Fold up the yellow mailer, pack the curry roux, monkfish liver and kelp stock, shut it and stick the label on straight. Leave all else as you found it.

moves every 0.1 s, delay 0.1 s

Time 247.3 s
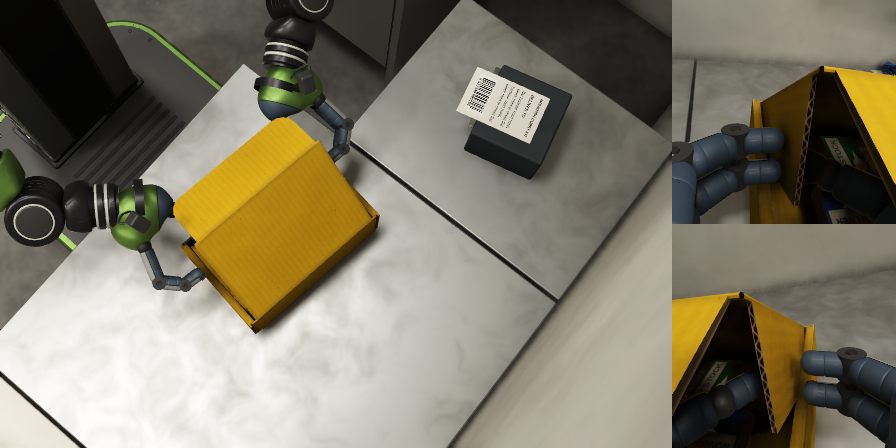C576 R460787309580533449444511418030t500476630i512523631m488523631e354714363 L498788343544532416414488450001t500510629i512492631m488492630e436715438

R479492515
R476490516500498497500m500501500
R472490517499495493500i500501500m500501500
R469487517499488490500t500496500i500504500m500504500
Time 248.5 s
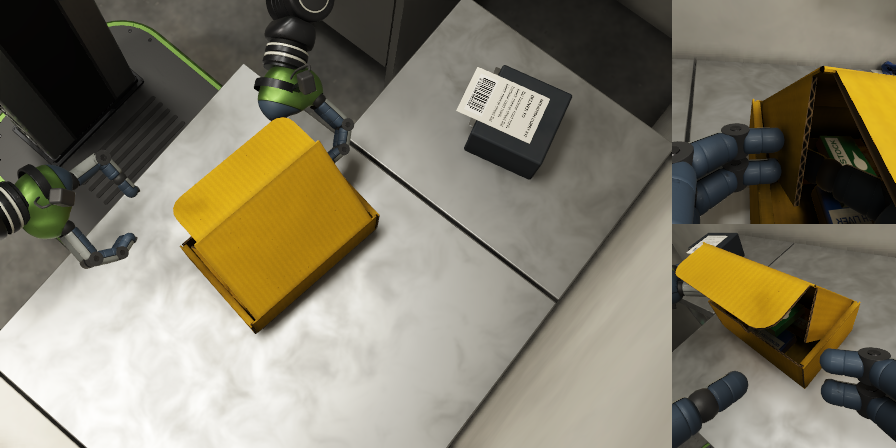C576 R436771322575566501501500400047t500467630i512531631m488532630e351711374 L498788343544532416414488450001t500510629i512492631m488492630e436715438

R527477511467496529500
R533479511467494519500
R536482511472489515500
R541487509479485517500
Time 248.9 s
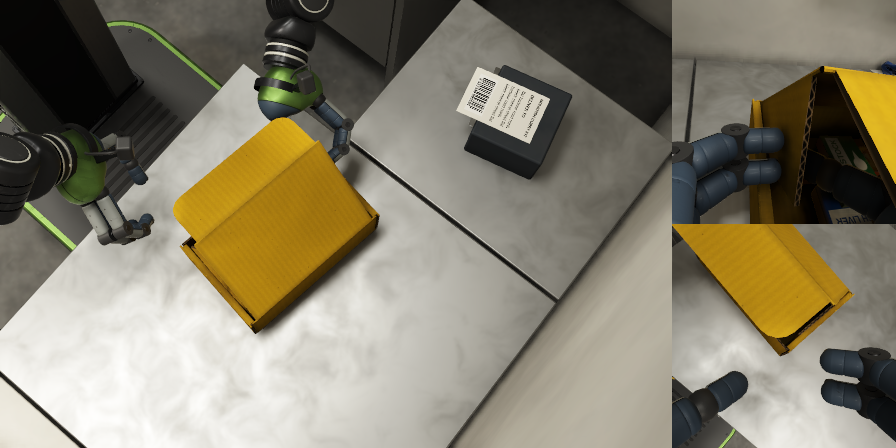C576 R444765325549584478513467406047t500467630i512531631m488532630e346712364 L498788343544532416414488450001t500510629i512492631m488492630e437715438

R550496507485484519500
R555504504490486520500
R551511502494488518500 Lm500503499
R539516500497492515500
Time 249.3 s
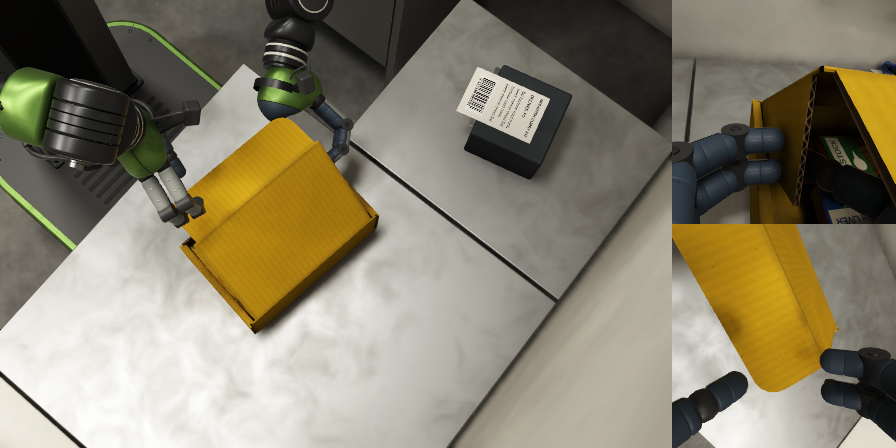C576 R457764327538588470534456417047t500467630i512531631m488532630e361715355 L498788343544532416414488450001t500510629i512492631m488492630e436715438

R523519499501495510500
R511517499502498506500
R503511499
R500505499
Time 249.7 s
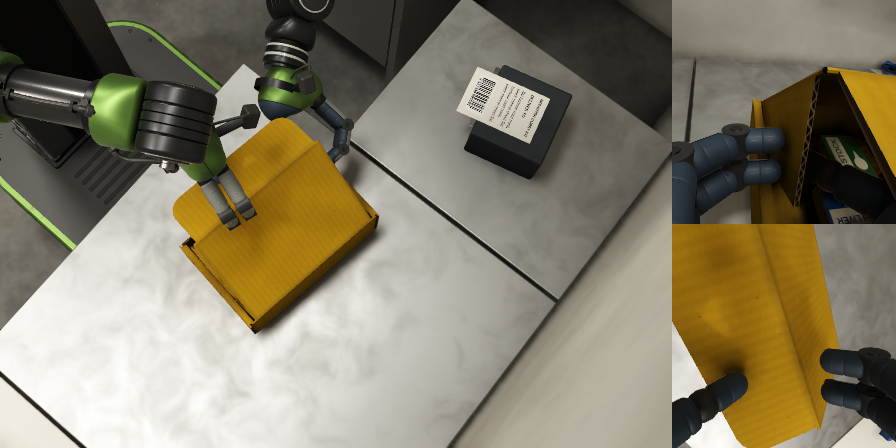C576 R468770327527592471546461420047t500467630i512531631m488532630e378714350 L498788343544533416414488450001t500510629i512492631m488491630e436715438

hold
hold
hold
hold
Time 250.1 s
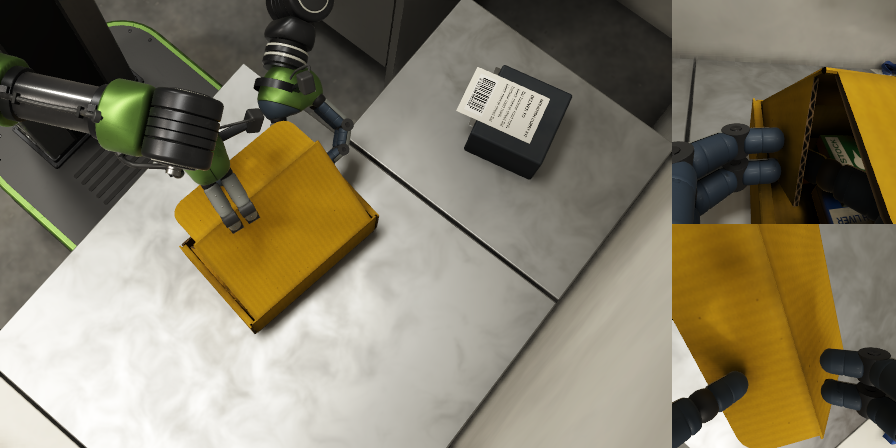C576 R468771327526592471546462420047t500467630i512531631m488532630e378714350 L498788343544533416414488450001t500510629i512492631m488491630e436715438

hold
R499501500 L499499499
hold
Li500503498
R499500500
hold
